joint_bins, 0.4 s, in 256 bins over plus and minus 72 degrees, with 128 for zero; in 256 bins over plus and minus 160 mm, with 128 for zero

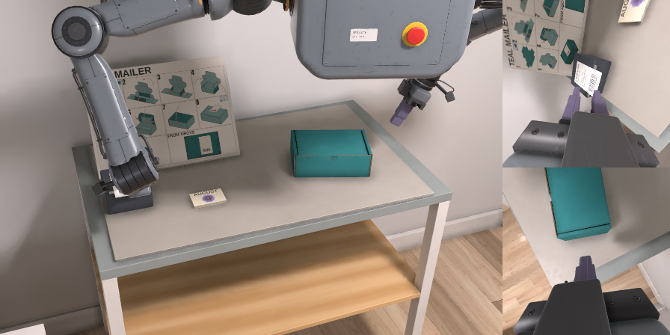R joints 71 56 -112 110 -37 -6 46, 363 -185 155, 1 43 -90, 100 -3 0, 0. L joints -41 78 -75 103 83 -13 -15, 90 525 156, 76 21 -61, -59 -17 -79, 24. Torso joints 687. Base. Camera -1185 290 1016, 84 -3 -55, -4 -100 0

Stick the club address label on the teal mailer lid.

128 128 128 128 128 128 128 0 118 115 146 116 129 136 127 65 129 128 128 128
